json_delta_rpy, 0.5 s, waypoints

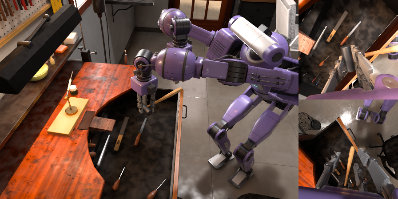R 476 -203 981, 0 -1 -100, -1 100 -1, 50. L 693 -174 910, 1 0 -100, -100 -5 -1, 29. Camera 1170 503 1668, -45 -61 -65, -80 60 0

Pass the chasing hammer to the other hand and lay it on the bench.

{"right": {"position": {"x": 5.4, "y": 13.5, "z": -6.3}, "rotation": {"roll": 0.5, "pitch": -0.2, "yaw": 0.0}}, "left": {"position": {"x": -1.6, "y": -14.3, "z": 6.5}, "rotation": {"roll": -0.4, "pitch": 0.4, "yaw": -2.4}, "grip": 0.00}}
